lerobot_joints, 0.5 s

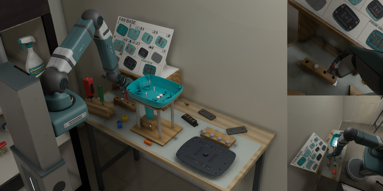R joints -16 57 113 -31 18, 573 171 118, 5 20 -98, 100 3 6, 5, tips 15 32 124, 16 58 125, 6 45 62. Torso joints 716. Base. Camera -513 -1163 1194, 57 62 -54, 70 -71 -7
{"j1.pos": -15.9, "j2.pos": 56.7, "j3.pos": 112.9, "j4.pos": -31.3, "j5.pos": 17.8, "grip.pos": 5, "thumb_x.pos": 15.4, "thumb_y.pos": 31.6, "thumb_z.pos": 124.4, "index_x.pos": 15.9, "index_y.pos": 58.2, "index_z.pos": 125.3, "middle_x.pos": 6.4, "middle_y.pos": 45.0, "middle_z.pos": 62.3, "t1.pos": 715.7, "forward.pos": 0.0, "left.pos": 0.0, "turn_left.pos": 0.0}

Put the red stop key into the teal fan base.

{"j1.pos": -12.7, "j2.pos": 36.7, "j3.pos": 127.5, "j4.pos": -25.7, "j5.pos": 17.7, "grip.pos": 0, "thumb_x.pos": 17.2, "thumb_y.pos": 47.6, "thumb_z.pos": 119.3, "index_x.pos": 18.5, "index_y.pos": 43.1, "index_z.pos": 119.4, "middle_x.pos": 6.4, "middle_y.pos": 45.0, "middle_z.pos": 62.1, "t1.pos": 715.6, "forward.pos": 0.0, "left.pos": 0.0, "turn_left.pos": 0.0}
